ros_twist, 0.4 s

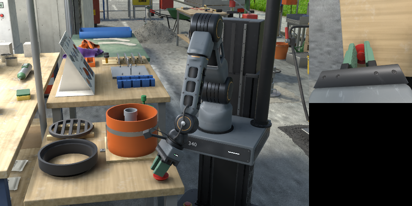R 457 -63 40, 39 -38 -84, -70 -72 0, 20. Base. Camera 1423 443 668, -83 -45 -33, -47 88 0

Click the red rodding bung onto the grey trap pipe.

twist: {linear: {x: -0.029, y: -0.036, z: 0.192}, angular: {x: 0.01, y: 0.02, z: -0.16}}
gripper: {position: 0.000}
cmd_vel: {linear: {x: 0.000, y: 0.000}, angular: {z: 0.000}}
